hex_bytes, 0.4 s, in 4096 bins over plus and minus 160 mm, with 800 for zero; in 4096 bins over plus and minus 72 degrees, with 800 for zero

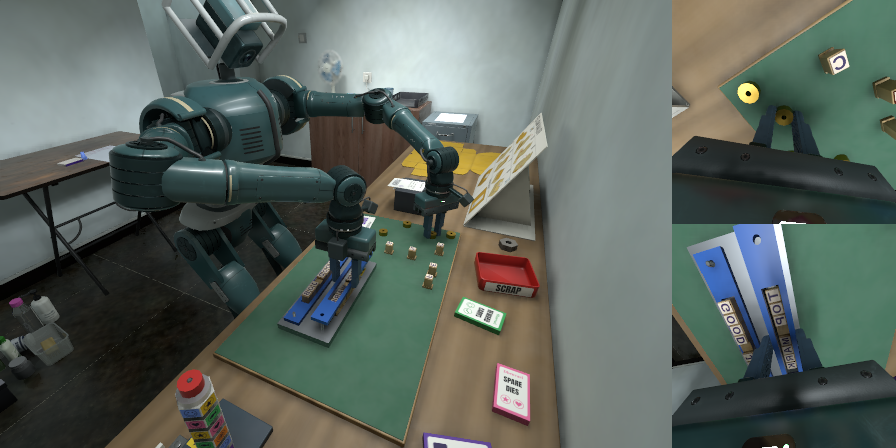R 10 438 522, 0 100 0, 90 0 -43, 33. L 258 481 763, 1 100 0, -93 1 -37, 24. Base. Camera 511, -1 51 86, 100 2 0

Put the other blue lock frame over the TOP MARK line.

7EF80285A800800800FE9800800800800800800FFF800800800
